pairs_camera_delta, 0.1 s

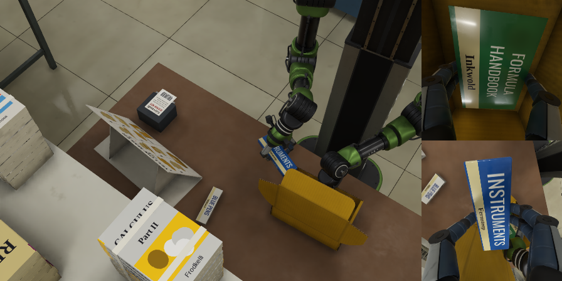R 228 45 1740, 3 52 85, 87 -43 23, 52, tips 0 -33 145, 12 36 146, -12 36 146. L 382 251 1826, 3 52 85, -53 73 -43, 110, tips 0 66 147, 12 -61 148, -12 -61 148. Base. Camera 1730, -3 -52 -85

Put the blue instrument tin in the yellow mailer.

R: position x=+0 y=+0 z=+0 rotation rx=+0.0 ry=-0.1 rz=+0.0 grip=-15 thumb thumb_x=+0 thumb_y=+22 thumb_z=-6 index index_x=+0 index_y=-21 index_z=-4 middle middle_x=+0 middle_y=-21 middle_z=-4 | L: position x=+0 y=+6 z=+11 rotation rx=-0.1 ry=-0.2 rz=+0.1 grip=-15 thumb thumb_x=+0 thumb_y=-20 thumb_z=+3 index index_x=+0 index_y=+20 index_z=+2 middle middle_x=+0 middle_y=+21 middle_z=+2 | base forward=+0 left=+0 turn_left=+0.0
